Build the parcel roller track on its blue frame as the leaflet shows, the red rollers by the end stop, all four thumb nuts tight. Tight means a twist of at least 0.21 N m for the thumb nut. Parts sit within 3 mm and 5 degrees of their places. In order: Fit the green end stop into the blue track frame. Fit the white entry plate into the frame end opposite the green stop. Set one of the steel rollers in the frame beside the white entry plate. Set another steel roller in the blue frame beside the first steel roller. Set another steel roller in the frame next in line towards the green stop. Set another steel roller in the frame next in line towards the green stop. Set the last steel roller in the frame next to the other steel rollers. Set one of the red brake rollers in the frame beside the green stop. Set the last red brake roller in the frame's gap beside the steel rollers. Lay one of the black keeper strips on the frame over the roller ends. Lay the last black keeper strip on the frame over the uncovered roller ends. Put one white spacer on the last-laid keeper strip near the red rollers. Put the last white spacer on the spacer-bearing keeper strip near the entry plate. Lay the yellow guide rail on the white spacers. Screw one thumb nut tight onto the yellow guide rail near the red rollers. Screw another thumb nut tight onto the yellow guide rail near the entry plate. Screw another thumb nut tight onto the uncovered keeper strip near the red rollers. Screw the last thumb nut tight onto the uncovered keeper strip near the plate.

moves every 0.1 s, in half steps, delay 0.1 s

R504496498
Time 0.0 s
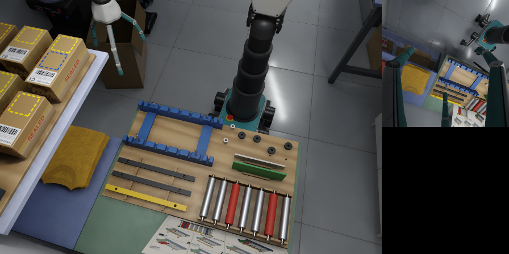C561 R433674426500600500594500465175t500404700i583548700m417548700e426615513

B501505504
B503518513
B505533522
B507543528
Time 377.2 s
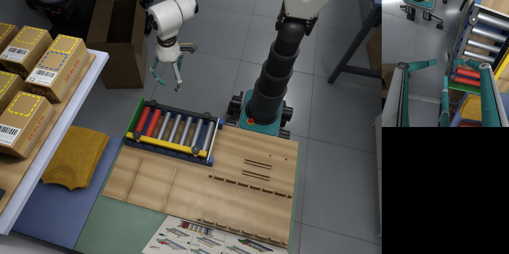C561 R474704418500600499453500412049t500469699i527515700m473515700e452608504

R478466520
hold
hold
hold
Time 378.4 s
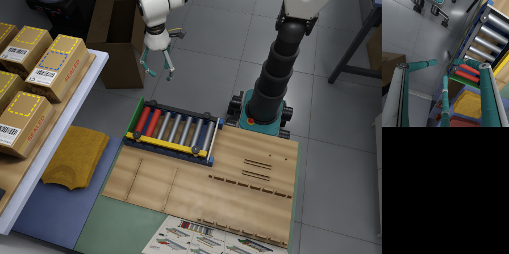C561 R468698423500600499464500407049t500469699i527515700m473515700e455601511

done
